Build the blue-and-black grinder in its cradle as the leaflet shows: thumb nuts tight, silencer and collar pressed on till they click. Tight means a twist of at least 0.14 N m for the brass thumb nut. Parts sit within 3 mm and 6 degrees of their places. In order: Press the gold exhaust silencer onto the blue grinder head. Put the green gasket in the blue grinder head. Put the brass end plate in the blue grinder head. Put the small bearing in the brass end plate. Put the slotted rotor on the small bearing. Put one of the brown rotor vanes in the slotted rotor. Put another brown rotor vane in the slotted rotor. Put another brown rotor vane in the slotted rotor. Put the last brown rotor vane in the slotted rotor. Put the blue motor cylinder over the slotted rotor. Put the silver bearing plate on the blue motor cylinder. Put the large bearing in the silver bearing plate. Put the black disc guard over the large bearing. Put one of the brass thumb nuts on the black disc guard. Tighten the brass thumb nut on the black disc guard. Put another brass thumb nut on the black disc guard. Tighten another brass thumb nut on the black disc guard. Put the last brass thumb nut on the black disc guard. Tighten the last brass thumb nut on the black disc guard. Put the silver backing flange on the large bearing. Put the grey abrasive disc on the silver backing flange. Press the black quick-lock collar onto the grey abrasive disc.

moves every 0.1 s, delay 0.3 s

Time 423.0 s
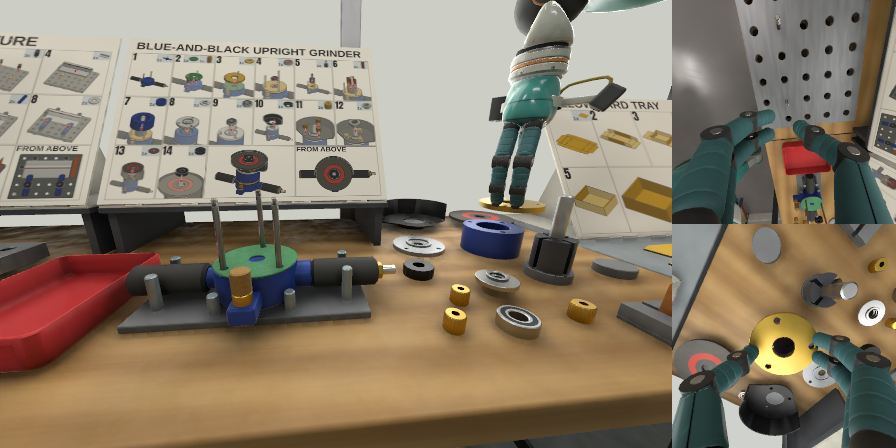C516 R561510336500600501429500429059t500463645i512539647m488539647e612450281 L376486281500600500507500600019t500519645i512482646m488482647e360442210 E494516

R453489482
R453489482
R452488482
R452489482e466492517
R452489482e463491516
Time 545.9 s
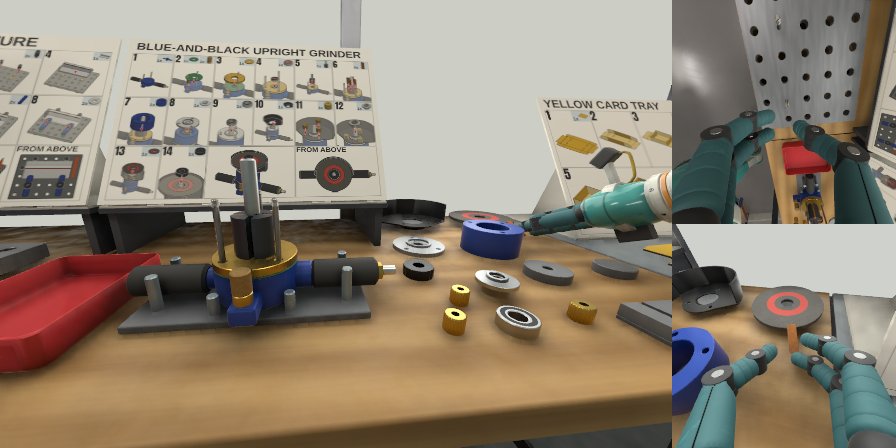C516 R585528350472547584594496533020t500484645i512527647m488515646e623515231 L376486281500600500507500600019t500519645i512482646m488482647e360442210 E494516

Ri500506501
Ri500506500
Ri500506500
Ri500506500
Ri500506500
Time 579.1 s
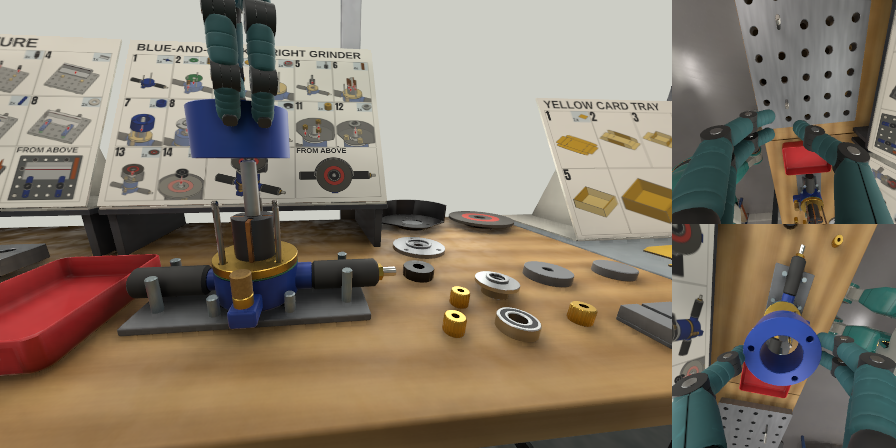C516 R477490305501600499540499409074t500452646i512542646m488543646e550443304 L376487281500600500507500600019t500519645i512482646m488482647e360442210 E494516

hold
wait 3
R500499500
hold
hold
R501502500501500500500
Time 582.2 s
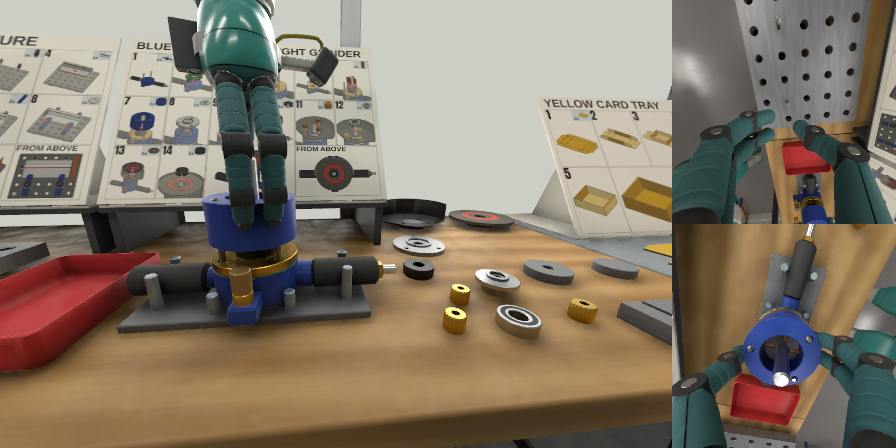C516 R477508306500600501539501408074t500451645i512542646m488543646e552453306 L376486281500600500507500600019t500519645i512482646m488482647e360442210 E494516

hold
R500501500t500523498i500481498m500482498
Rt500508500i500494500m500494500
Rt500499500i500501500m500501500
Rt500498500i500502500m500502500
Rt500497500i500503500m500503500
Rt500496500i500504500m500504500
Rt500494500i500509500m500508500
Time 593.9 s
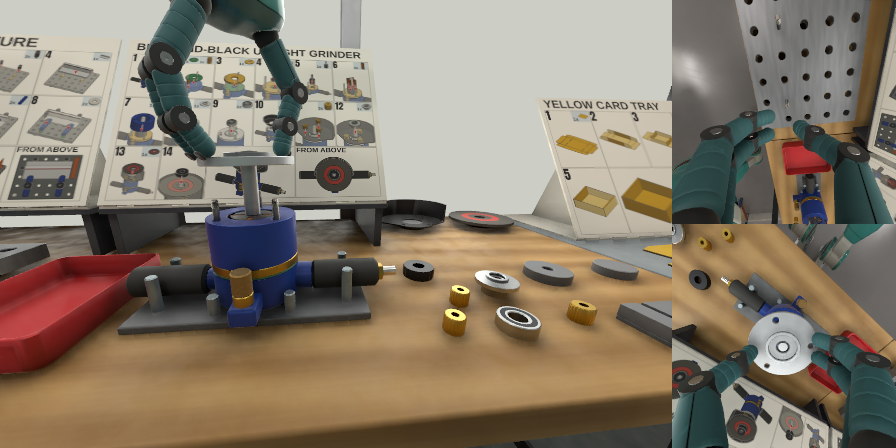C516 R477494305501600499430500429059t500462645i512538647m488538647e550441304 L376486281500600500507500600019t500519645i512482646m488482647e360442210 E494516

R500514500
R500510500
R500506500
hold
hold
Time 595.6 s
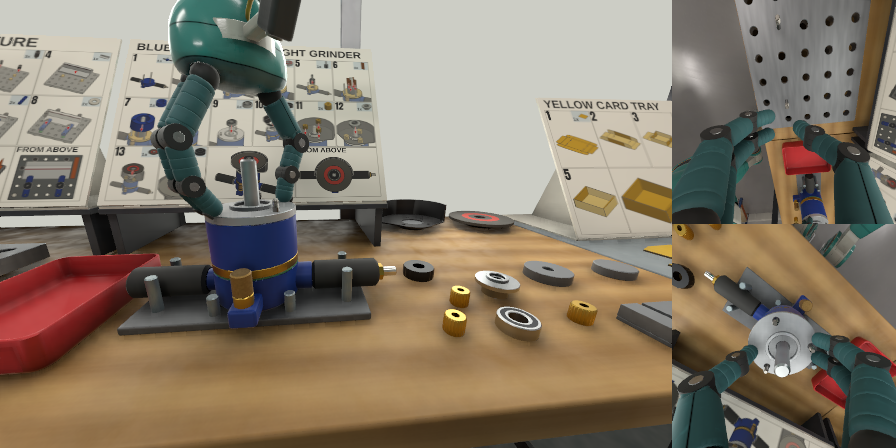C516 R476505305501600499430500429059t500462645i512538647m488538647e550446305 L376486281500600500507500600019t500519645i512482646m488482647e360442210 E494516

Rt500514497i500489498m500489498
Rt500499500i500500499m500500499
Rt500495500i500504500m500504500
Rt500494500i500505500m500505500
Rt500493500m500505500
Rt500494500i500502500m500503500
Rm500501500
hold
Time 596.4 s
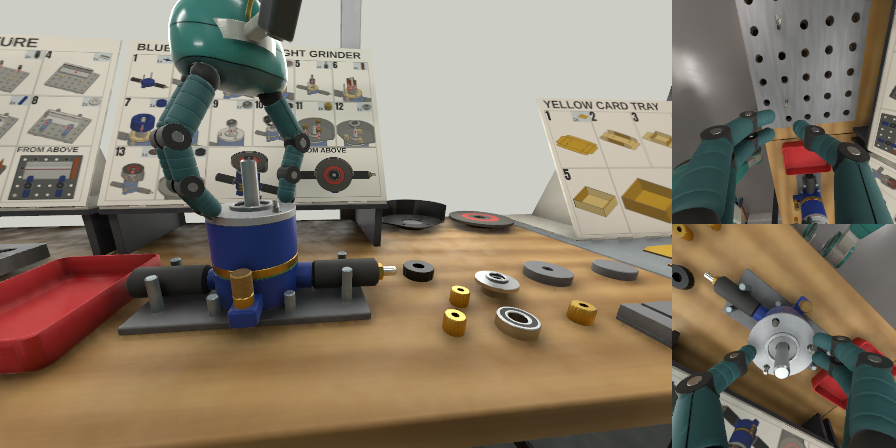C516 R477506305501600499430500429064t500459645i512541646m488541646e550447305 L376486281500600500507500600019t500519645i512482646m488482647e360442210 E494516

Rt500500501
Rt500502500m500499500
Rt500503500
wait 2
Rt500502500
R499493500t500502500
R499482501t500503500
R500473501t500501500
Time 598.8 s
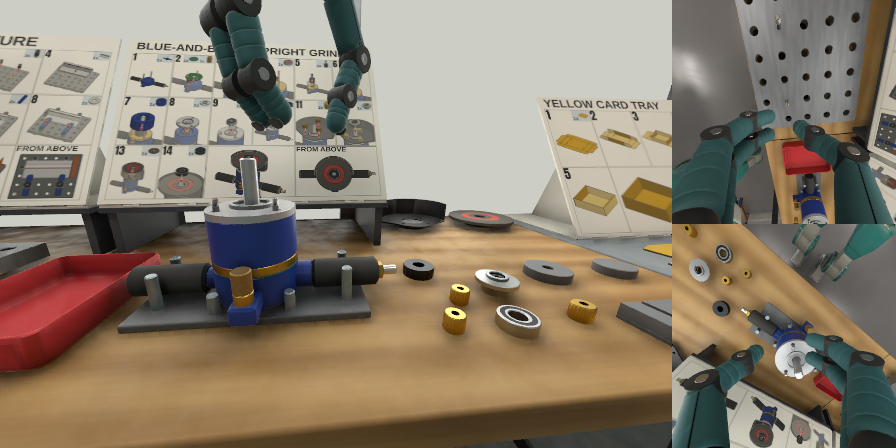C516 R491489298500600500429500429046t500469645i512532647m488532646e565437302 L376486281500600500507500600019t500519645i512482646m488482647e360442210 E494516

R545526496499502500500
R544523501499501501500i500501500
R544525504499501501500
R541527506
R536528505500501500500
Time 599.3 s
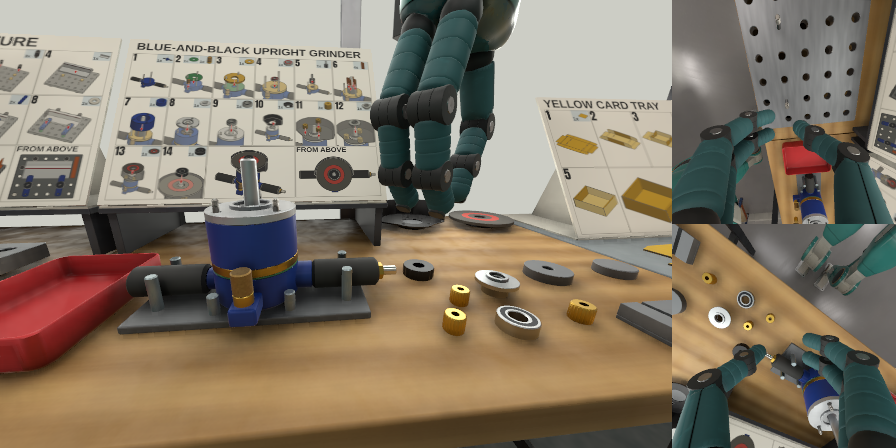C516 R515502292499600499427499432040t500471645i512528647m488528647e590444296 L376486281500600500507500600019t500519645i512482646m488482647e360442210 E494516

R524527503500501500500
R511523502e508506494
R504515501
R501507501
hold
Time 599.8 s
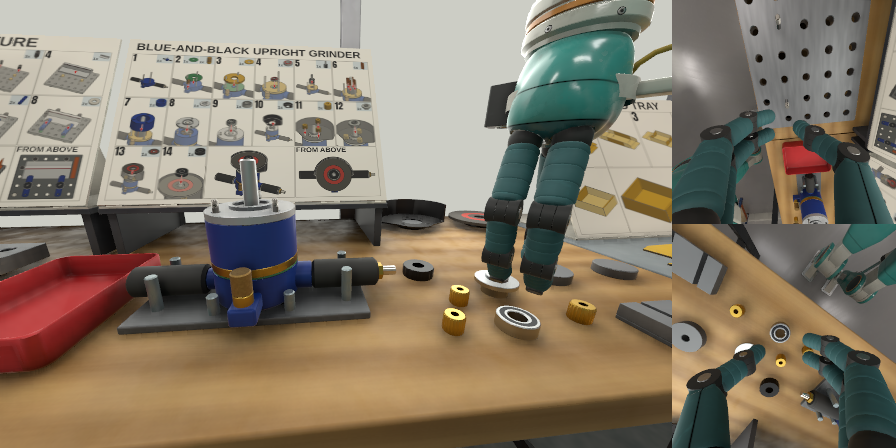C516 R536519294498600498426497433041t500470646i512528647m488528647e610452283 L376486281500600500507500600019t500519645i512482646m488482647e360442210 E494516

hold
hold
R501510500
R502520500
R502520499
R501514499
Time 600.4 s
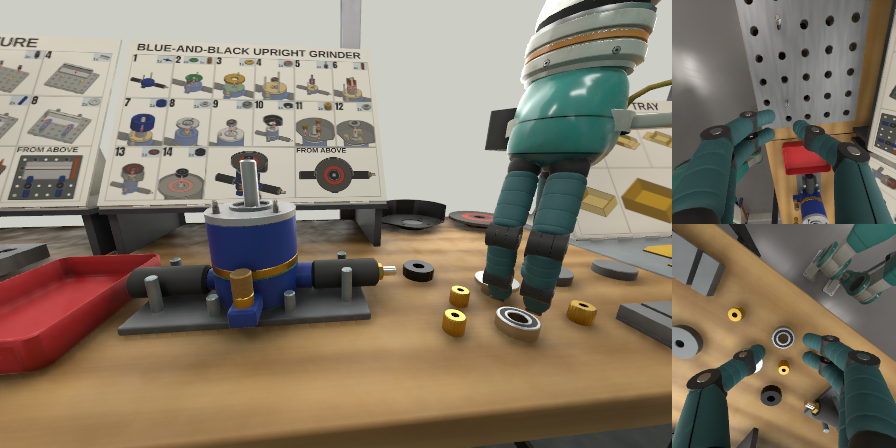C516 R537522294498600498426497433041t500471646i512528647m488528647e611453283 L376486281500600500507500600019t500519645i512482646m488482647e360442210 E494516

R500508499
hold
hold
hold
Rt500509500i500491500m500491500
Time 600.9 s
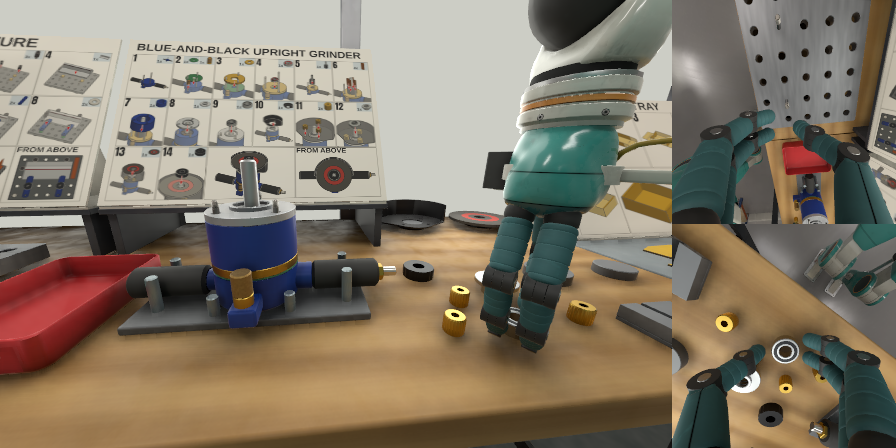C516 R538530294498600498426498433041t500471646i512528647m488528647e611457284 L376486281500600500507500600019t500519645i512482646m488482647e360442210 E494516

Rt500512500i500488500m500487500
Rt500512500i500488500
Rt500503499i500498499m500497499
Rt500505497i500498498m500495497
Rt500509496i500496498m500493497
Rt500507497i500497499m500494498
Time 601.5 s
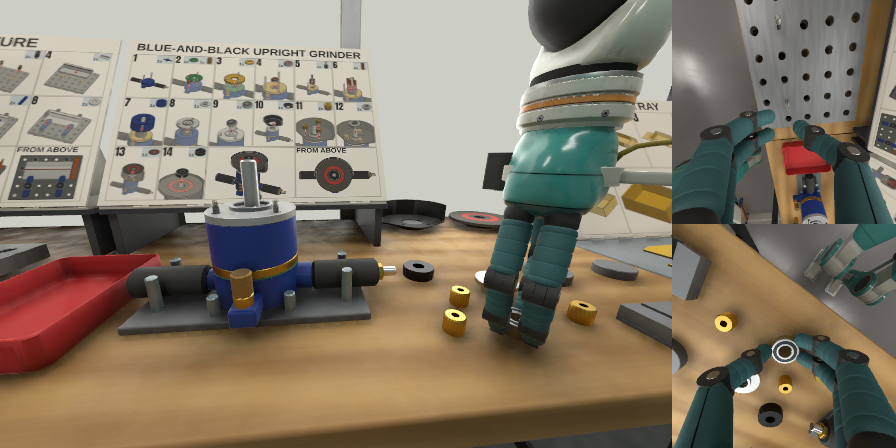C516 R538530294498600498426498433025t500478646i512519647m488521648e611457284 L376486281500600500507500600019t500519645i512482646m488482647e360442210 E494516

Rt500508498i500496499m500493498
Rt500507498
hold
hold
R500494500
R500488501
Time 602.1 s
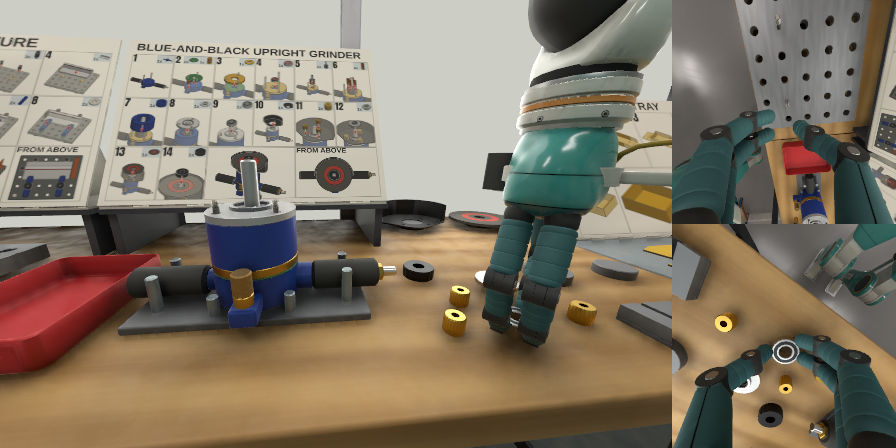C516 R538530294498600498426498433025t500479645i512520646m488521647e611457284 L376486281500600500507500600019t500519645i512482646m488482647e360442210 E494516

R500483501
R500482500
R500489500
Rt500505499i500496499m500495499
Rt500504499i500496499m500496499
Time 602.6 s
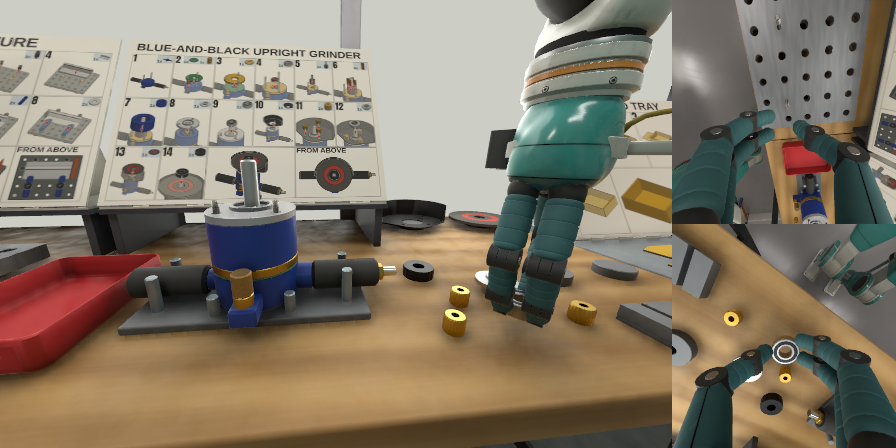C516 R537524294498600498426498433022t500480645i512519646m488520646e611455283 L376486281500600500507500600019t500519645i512482646m488482647e360442210 E494516

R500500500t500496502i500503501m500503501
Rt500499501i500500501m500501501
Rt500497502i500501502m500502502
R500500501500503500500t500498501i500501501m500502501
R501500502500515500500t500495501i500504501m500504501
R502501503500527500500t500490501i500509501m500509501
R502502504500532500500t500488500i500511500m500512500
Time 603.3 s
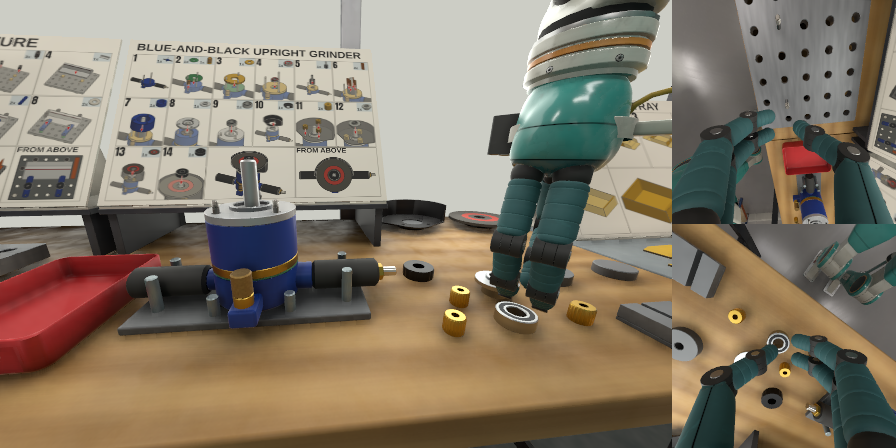C516 R537523294498600498426497433014t500485644i512516646m488515646e611454283 L376486281500600500507500600019t500519645i512482646m488482647e360442210 E494516

R502501504500530500500t500490500i500510500m500510500e502497498
R501500503500519500500e500496499
Ri500503500
hold
hold
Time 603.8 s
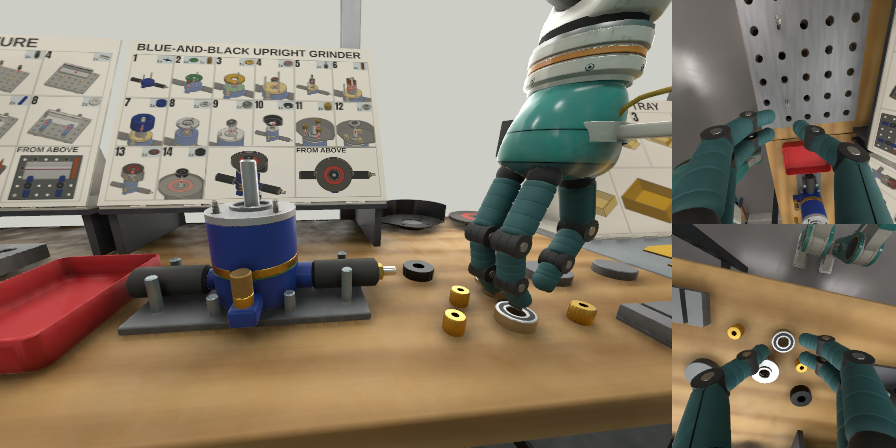C516 R538523296497600499404497472036t500473645i512526647m488526647e612453282 L376486281500600500507500600019t500519645i512482646m488482647e360442210 E494516

hold
R501510499
R501519499
R500518499
R500513500
R500507500
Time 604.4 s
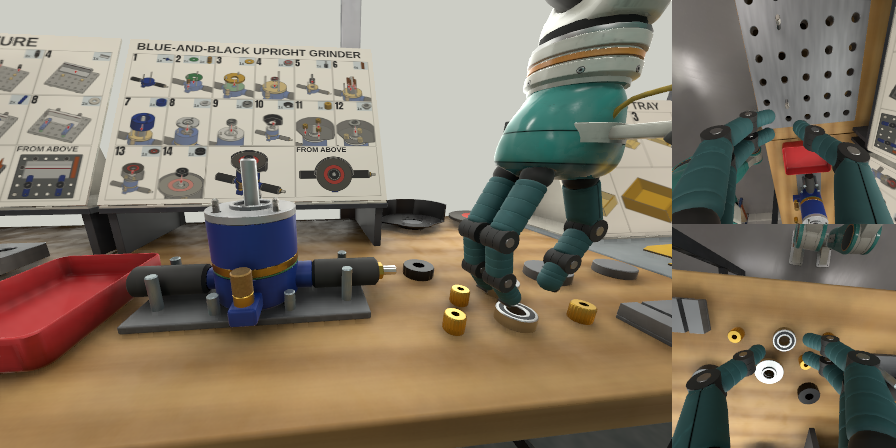C516 R539524296497600500402497478041t500471645i512529647m488528647e612453282 L376486281500600500507500600019t500519645i512482646m488482647e360442210 E494516

hold
hold
Rt500503501i500495500m500496500
Rt500511500i500488500m500488500
Rt500511500i500487500m500488500
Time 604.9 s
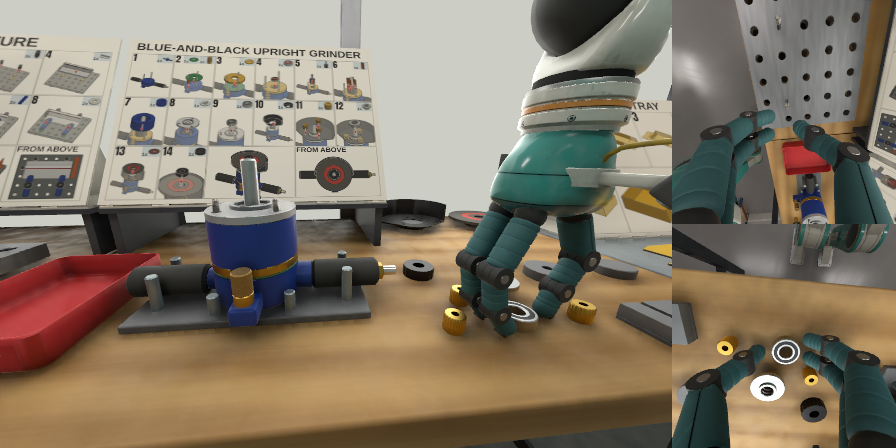C516 R539530296498600500403498478041t500471645i512529647m488528647e612456283 L376486281500600500507500600019t500519645i512482646m488482647e360442210 E494516

Rt500512500i500494500m500493500
Rt500501500i500498500m500499500
Rt500505498i500497498m500496498
Rt500509496i500493497m500493497
Rt500512496i500491497m500491497
hold
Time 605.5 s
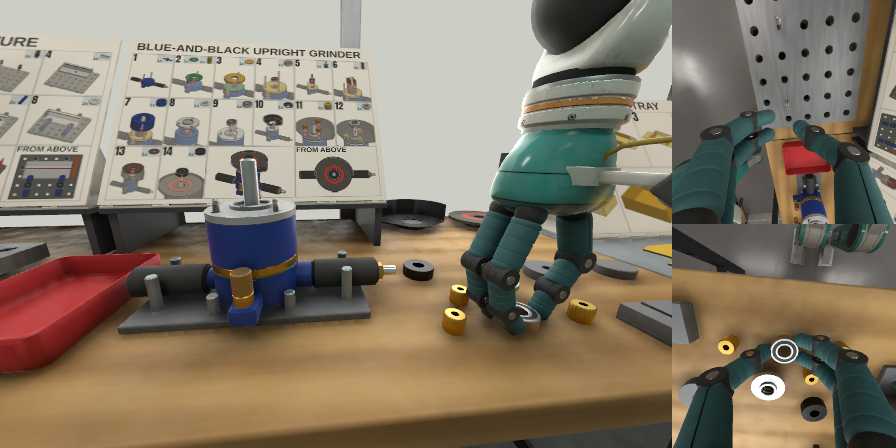C516 R539530296498600500403498478026t500477646i512520647m488521647e612456283 L376486281500600500507500600019t500519645i512482646m488482647e360442210 E494516

hold
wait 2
R500495500
R500489500
R500483500
R500482500
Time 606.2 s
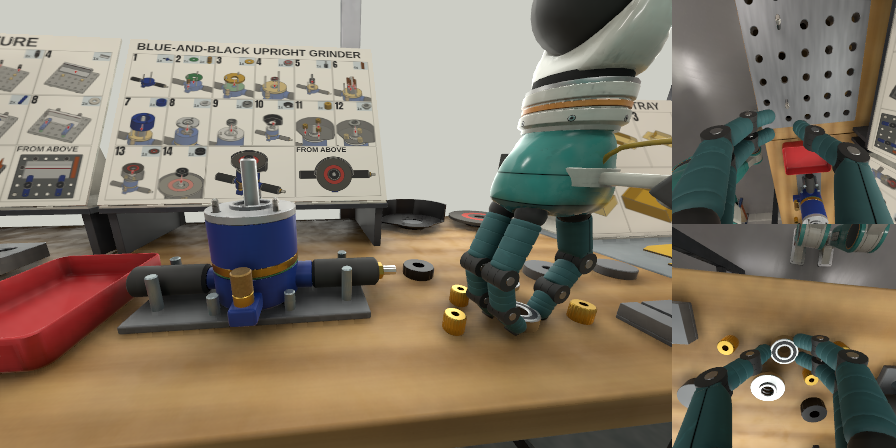C516 R539530296498600500403498478024t500478645i512518647m488520646e612456283 L376486281500600500507500600019t500519645i512482646m488482647e360442210 E494516

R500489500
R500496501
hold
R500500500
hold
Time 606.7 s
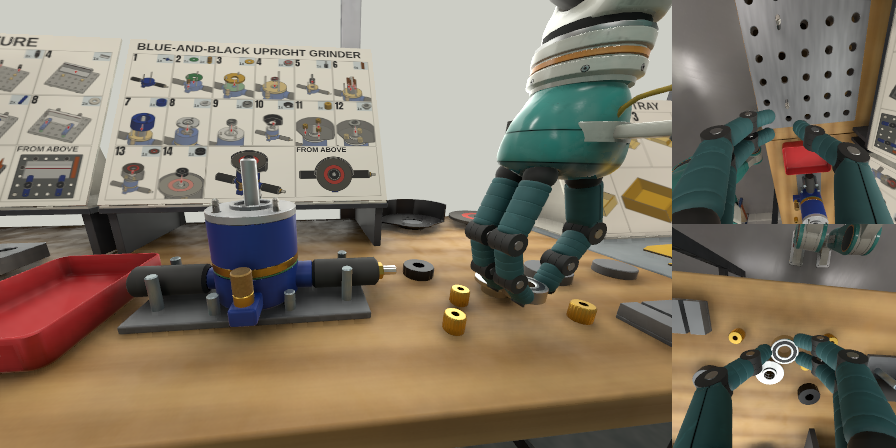C516 R539523296497600500403497478024t500478645i512519647m488520646e612453281 L376486281500600500507500600019t500519645i512482646m488482647e360442210 E494516

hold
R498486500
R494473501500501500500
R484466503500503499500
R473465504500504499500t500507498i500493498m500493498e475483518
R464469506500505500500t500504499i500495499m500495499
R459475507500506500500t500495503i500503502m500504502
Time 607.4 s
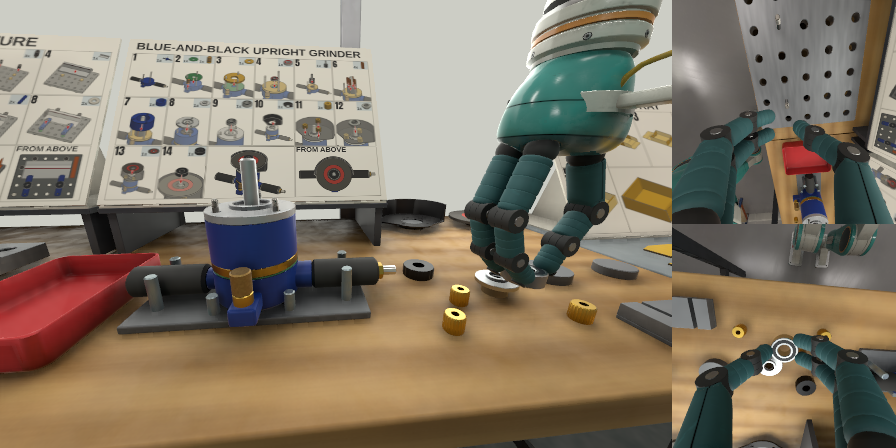C516 R538519296497600500402497478023t500479645i512518647m488520646e612451281 L376486281500600500507500600019t500519645i512482646m488482647e360442210 E494516

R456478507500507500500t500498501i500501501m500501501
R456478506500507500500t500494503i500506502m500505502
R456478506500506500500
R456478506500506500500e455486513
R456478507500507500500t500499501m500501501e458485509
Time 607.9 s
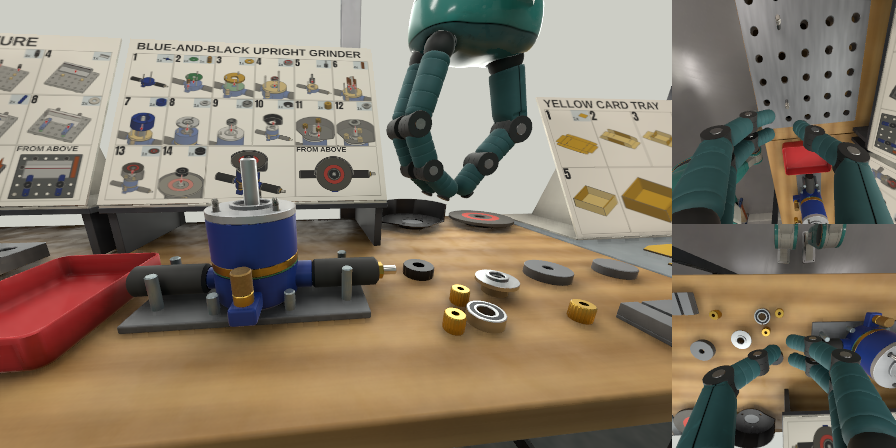C516 R518501299498600500401498489008t500487644i512511645m488513645e594444294 L376486281500600500507500600019t500519645i512482646m488482647e360442210 E494516

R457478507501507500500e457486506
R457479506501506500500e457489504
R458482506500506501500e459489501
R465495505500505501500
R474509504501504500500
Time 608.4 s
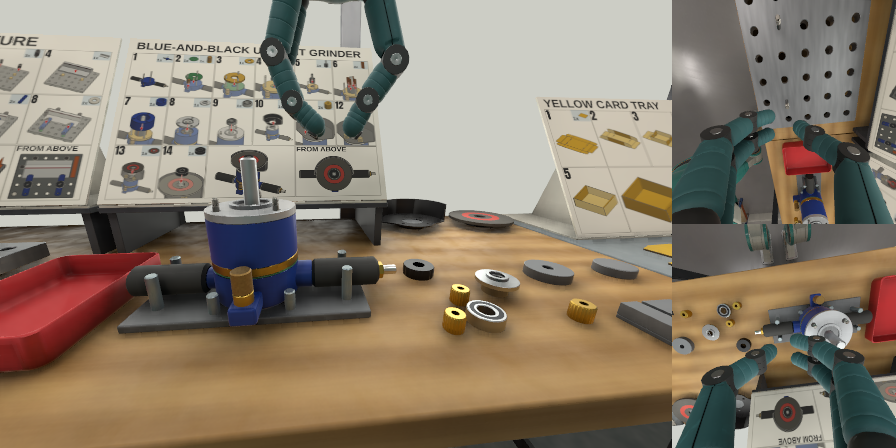C516 R494488303498600500400498501014t500484646i512515646m488515647e569437301 L376486281500600500507500600019t500519645i512482646m488482647e360442210 E494516

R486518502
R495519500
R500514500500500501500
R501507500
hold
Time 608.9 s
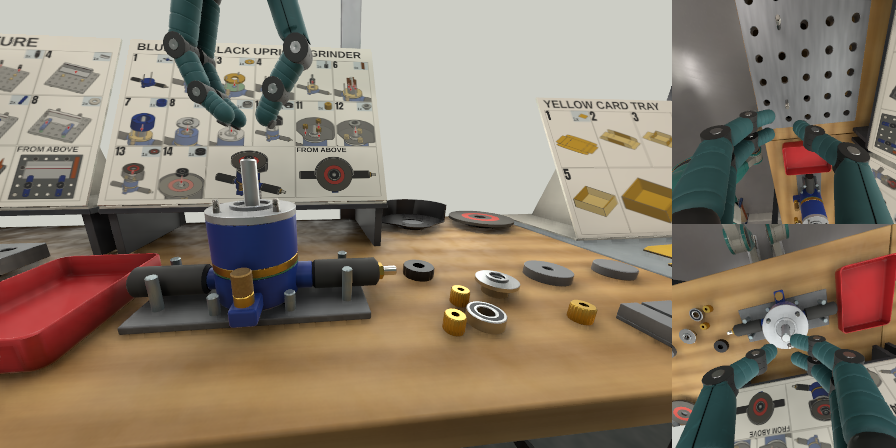C516 R477488305498600500400498509014t500484646i512515646m488515647e553436302 L376486281500600500507500600019t500519645i512482646m488482647e361442210 E494516

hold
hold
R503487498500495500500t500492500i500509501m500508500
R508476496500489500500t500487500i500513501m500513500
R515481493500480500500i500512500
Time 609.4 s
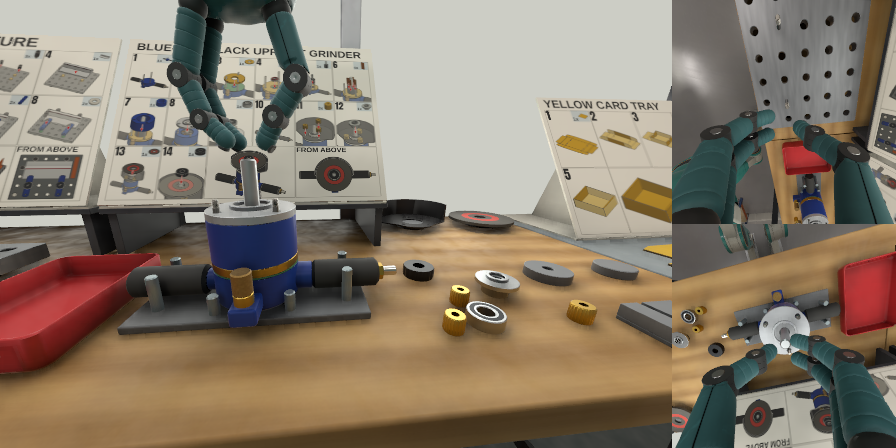C516 R477492305497600500400497509014t500484646i512515646m488515647e553438303 L376486281500600500507500600019t500519645i512482646m488482647e360442210 E494516

R521494489500471500500e520499499
R524505488500467500500
R525511488500466500500
R525514488499466500500
R524514488499467500500
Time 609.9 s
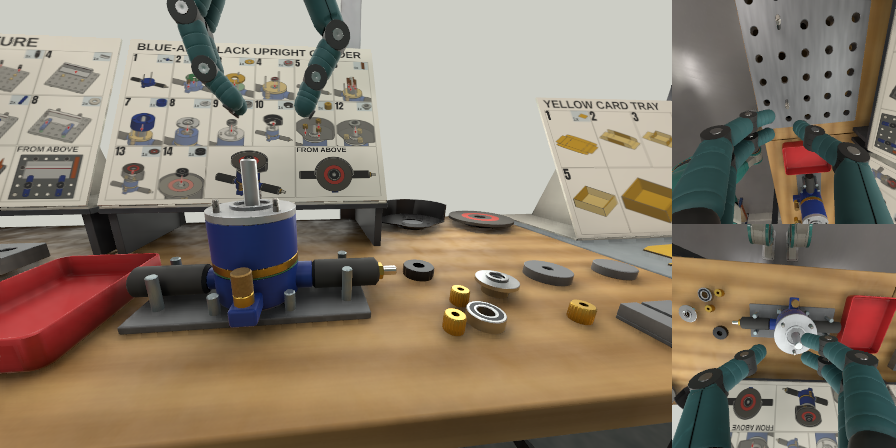C516 R485485302497600500404497474039t500471646i512527647m488527647e559436302 L376486281500600500507500600019t500519645i512482646m488482647e360442210 E494516

R523515489500467500500
R523515491500466500500e521510498
R523514493499466500500e521510497
R524514495500467499500
R524515496500467500500
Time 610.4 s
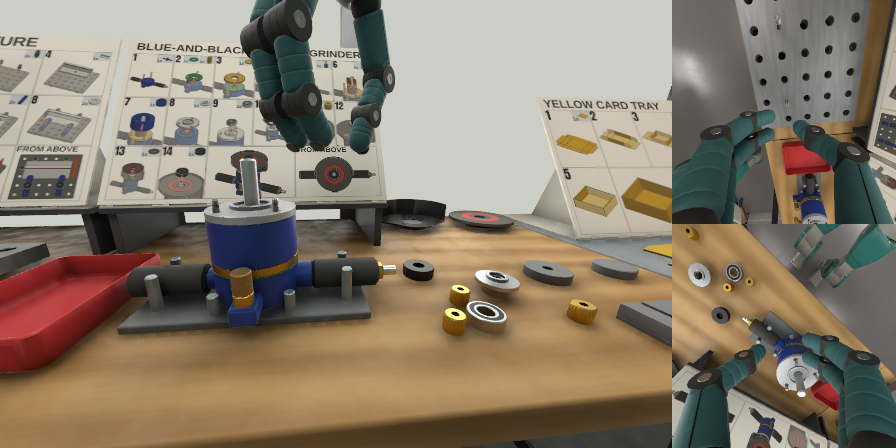C516 R498493295498600498438497421040t500471646i512528646m488528647e572444303 L376486281500600500507500600019t500519645i512482646m488482647e360442210 E494516

R523514497499466500500
R522514499500466500500
R522514501500466500500
R522514502500466500500
R522514503500467500500e520509491
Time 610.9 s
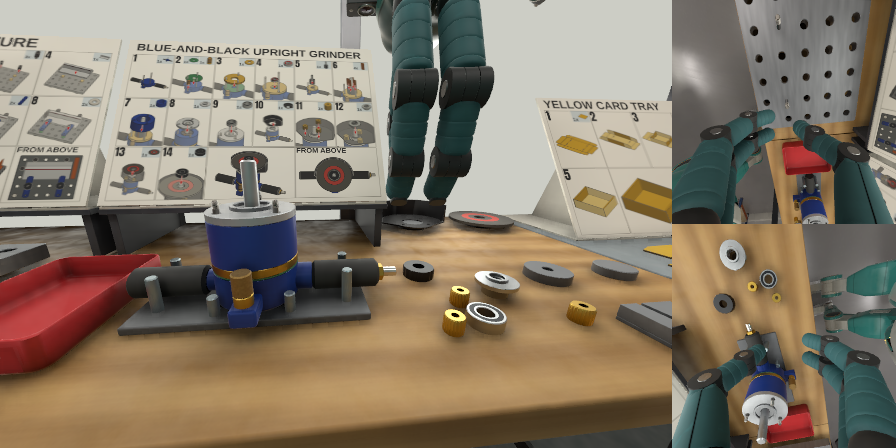C516 R511502293500600497498497400040t500471646i512528646m488528647e584451301 L376486281500600500507500600019t500519645i512482646m488482647e360442210 E494516

R522514504500466500500e520508490
R522515504500466500500e520509489
R522517504500466500500e520510488
R520521504500468500500e520510488
R515523503500477500500
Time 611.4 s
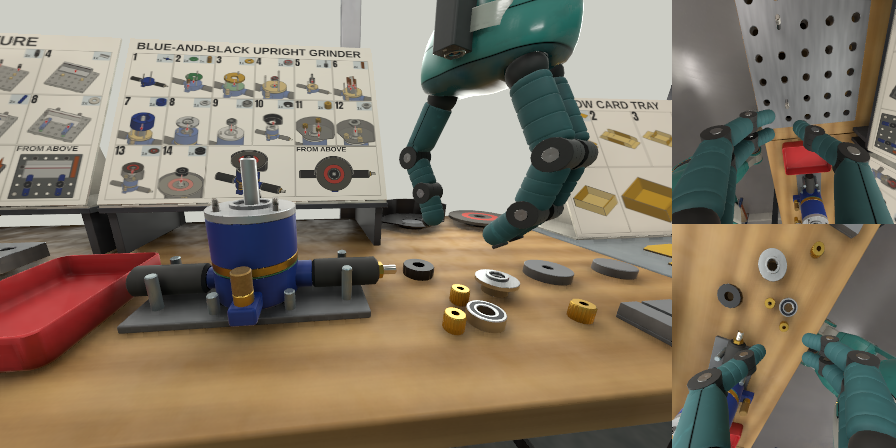C516 R523509294501600498558498418040t500471646i512528646m488528647e595457296 L376486281500600500507500600019t500519645i512482646m488482647e360442210 E494516

R508523501500487500500
R503515501500494500500
R501507500500497500500
hold
hold
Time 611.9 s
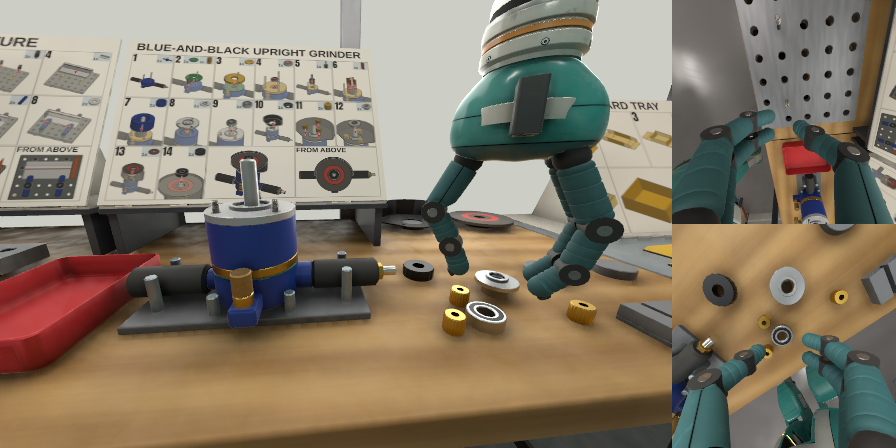C516 R531521295503600498586497450040t500471646i512528646m488528647e604464291 L376486281500600500507500600019t500519645i512482646m488482647e360442210 E494516

hold
R499508502
R499516502
R499516502
R499513501
R499511500
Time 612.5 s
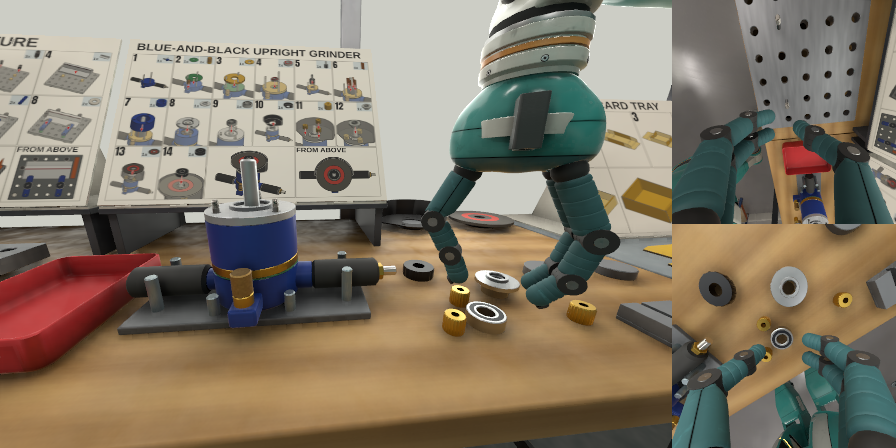C516 R531523296503600499587497451040t500471646i512528646m488528647e604465291 L376486281500600500507500600019t500519645i512482646m488482647e360442210 E494516

R500509500
hold
R500501500
hold
hold
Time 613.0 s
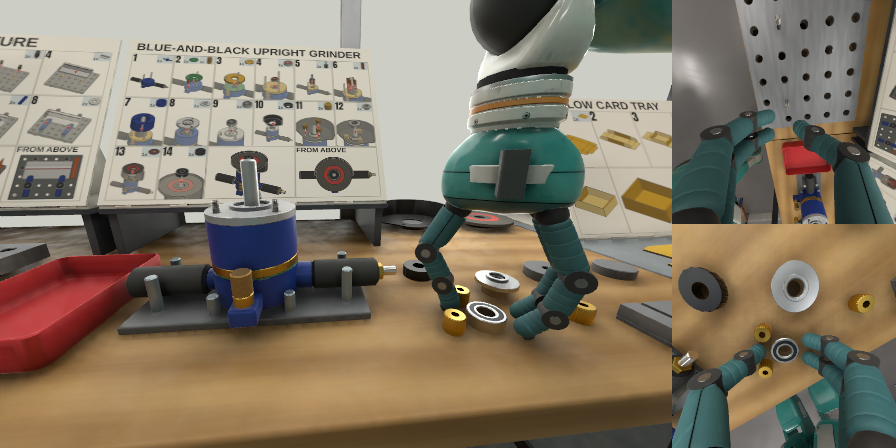C516 R531530296503600499587497451040t500471646i512528646m488528647e604470291 L376486281500600500507500600019t500519645i512482646m488482647e360442210 E494516

Rt500508500i500492500m500491500
Rt500512500i500488500m500488500
R501501500500500500500t500512500i500488500m500487500
Rt500503499i500498499m500497499
Rt500507497i500497498m500495497
Rt500513495i500494497m500491496
R500501500t500515494i500491497m500489496
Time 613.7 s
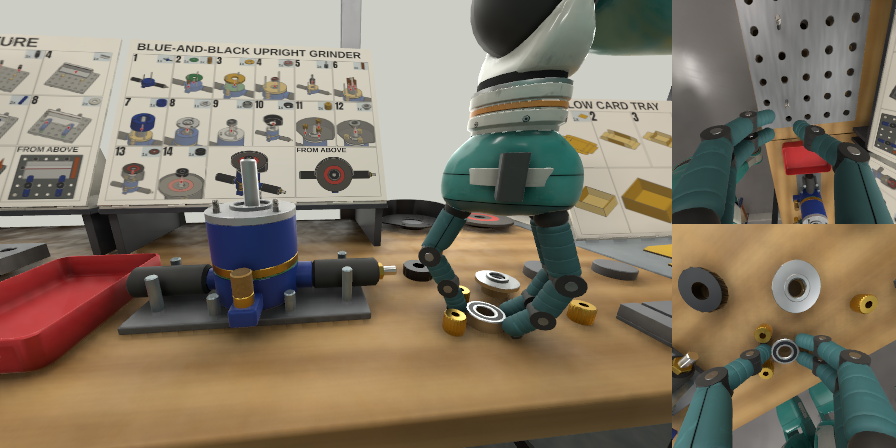C516 R531530297502600499587497451026t500478646i512521647m488521647e604470291 L376486281500600500507500600019t500519645i512482646m488482647e360442210 E494516

Rt500515494i500490497m500487496
Rt500514495
hold
hold
hold
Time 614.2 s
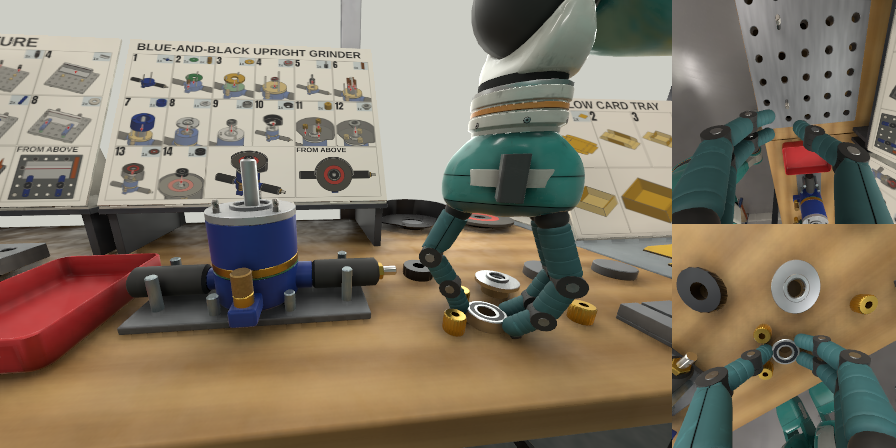C516 R531531296502600499587498451024t500479645i512519646m488521646e604470291 L376486281500600500507500600019t500519645i512482646m488482647e360442210 E494516

R500494500
R500488500
R500483500
R500483500
R500489500
R500496500
hold
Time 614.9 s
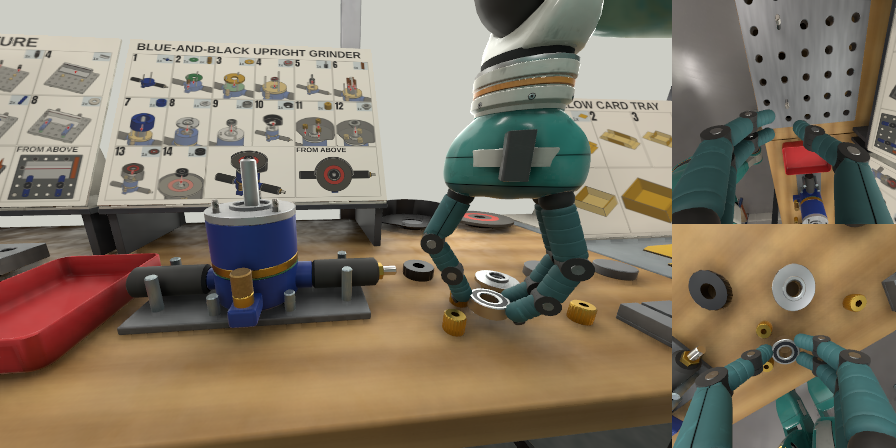C516 R531527296502600499587497451023t500479645i512519646m488521646e604467291 L376486281500600500507500600019t500519645i512482646m488482647e360442210 E494516

hold
R499485501500501500500
R496468501500504500500
R488458502500512500500e488476507
R480456504500520499500
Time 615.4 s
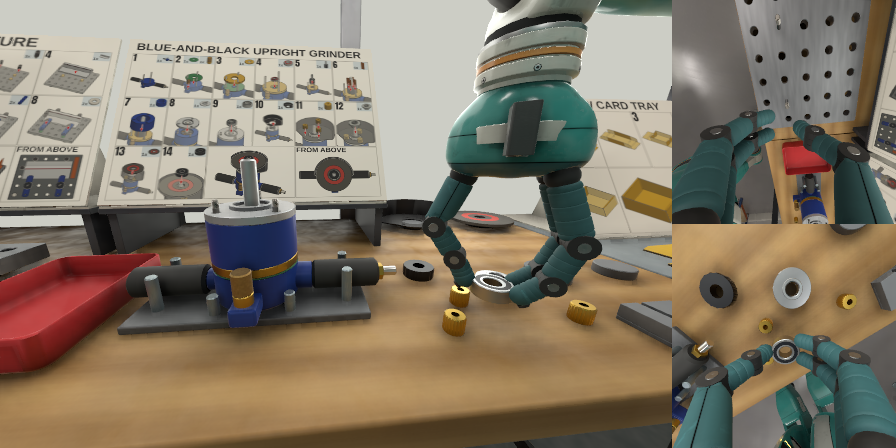C516 R531522296502600499587497451023t500479645i512519646m488521646e604466291 L376486281500600500507500600019t500519645i512482646m488482647e360442210 E494516

R473461505500527499500
R467470505500532500500
R465479506500534500500
R465484506500534500500e466485512
R465488506500535500500
